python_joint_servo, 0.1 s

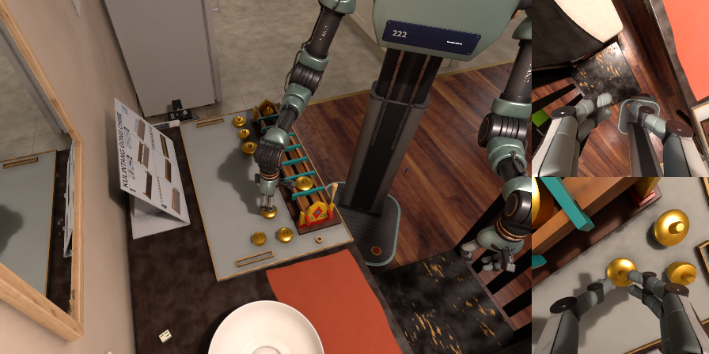R joints 3 14 82 14 -85 -9, 430 -331 826, 0 0 -100, 99 13 0, 21, tips 0 -19 146, 12 19 146, -12 19 147. L joints 21 3 87 2 -108 94, 523 260 967, -1 1 -100, 8 -100 -1, 24, tips 0 21 145, 12 -20 147, -12 -20 146. Torso joints 875. Base. Camera 1083 -114 1800, -60 -21 -77, -33 94 0
right.servo_j([0.052, 0.242, 1.435, 0.245, -1.492, -0.160])
right.gripper.move(0.021)
right.move_thumb(0.000, -0.019, 0.146)
right.move_index(0.012, 0.019, 0.146)
right.move_middle(-0.012, 0.019, 0.147)
left.servo_j([0.364, 0.052, 1.513, 0.037, -1.882, 1.648])
left.gripper.move(0.024)
left.move_thumb(0.000, 0.021, 0.145)
left.move_index(0.012, -0.020, 0.147)
left.move_middle(-0.012, -0.020, 0.146)
torso.move(0.875)
base.move(0.000, 0.000, 0.000)

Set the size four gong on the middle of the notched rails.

right.servo_j([0.058, 0.233, 1.395, 0.237, -1.458, -0.168])
right.move_thumb(0.000, -0.020, 0.145)
right.move_index(0.012, 0.018, 0.146)
left.move_thumb(0.000, 0.021, 0.146)
left.move_index(0.012, -0.020, 0.146)
left.move_middle(-0.012, -0.019, 0.147)
